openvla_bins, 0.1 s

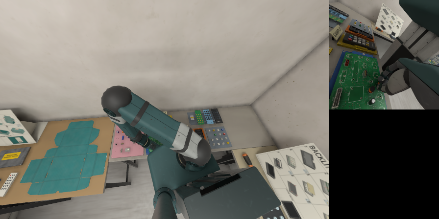R -49 288 809, 10 45 89, 85 43 -31, 4, tips 15 37 125, 24 58 126, 6 56 126. Base. Camera 1684, 0 -54 -84

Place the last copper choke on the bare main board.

128 128 128 128 128 128 0 128 128 128 128 128 128 128 128 128 128 128 128
